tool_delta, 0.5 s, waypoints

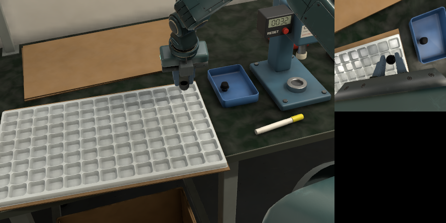R -1 668 930, -4 94 33, 99 0 12, 26. Camera 1525, -4 64 77, 100 6 0

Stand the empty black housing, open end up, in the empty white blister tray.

R495480523504501491497
